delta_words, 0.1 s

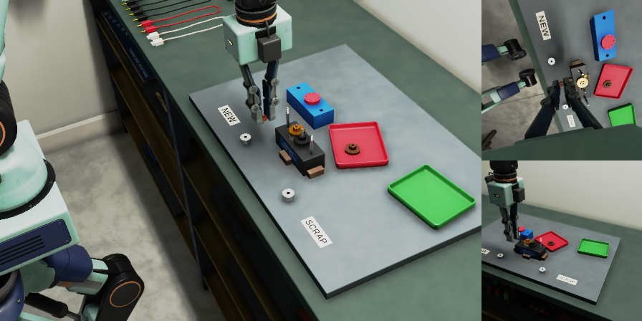R -9 641 841, 1 100 0, 91 -1 42, 11. Base. Camera 761, -5 67 74, 100 7 0

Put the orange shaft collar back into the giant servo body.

R right 41 up 5 tipaway 0 close 3 B500500500
